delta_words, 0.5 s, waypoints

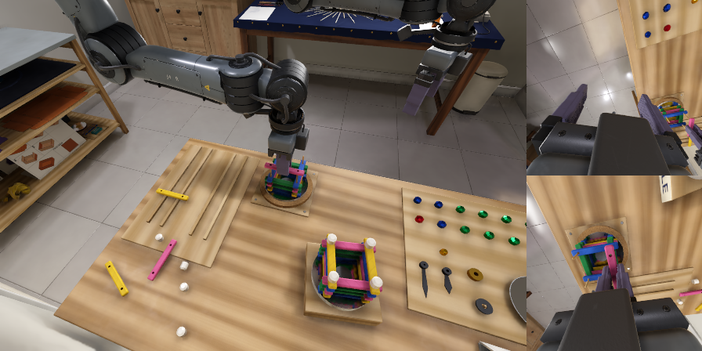R 35 431 394, 0 100 0, -32 0 -95, 13. L 364 336 515, 0 100 0, -71 0 -70, 94. Base. Camera 556, -3 76 65, 100 3 0

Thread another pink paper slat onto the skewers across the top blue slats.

R down 16 ccw 1 close 3 L right 0 B500500500
